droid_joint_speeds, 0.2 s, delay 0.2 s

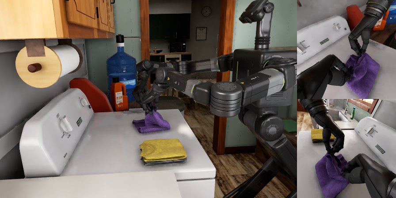R joints 79 31 -70 70 100 -72 -6, 549 -98 1011, -34 17 -93, 66 74 -11, 0, tips 15 43 124, 22 53 126, 2 50 126, -12 47 122, -27 49 109. L joints 80 29 -76 92 72 -63 51, 523 5 1012, -22 -30 -93, -94 34 11, 0, tips 15 -40 125, 22 -53 126, 4 -56 124, -12 -48 120, -28 -50 109. Torso joints 330. Base. Camera 593 1048 1353, -4 -96 -26, -100 5 -2

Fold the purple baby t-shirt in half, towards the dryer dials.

[0.03, -0.31, -0.03, -0.61, 0.01, -0.13, -0.26, 1.00, 0.000, 0.000, 0.000, 0.000, 0.000, 0.000, 0.000, 0.000, 0.000, 0.000, 0.000, 0.000, 0.000, 0.000, 0.000, -0.06, -0.13, 0.04, -0.43, 0.20, 0.01, -0.29, 1.00, 0.000, 0.000, 0.000, 0.000, 0.000, 0.000, 0.000, 0.000, 0.000, 0.000, 0.000, 0.000, 0.000, 0.000, 0.000, 0.000, 0.000, 0.000, 0.00]
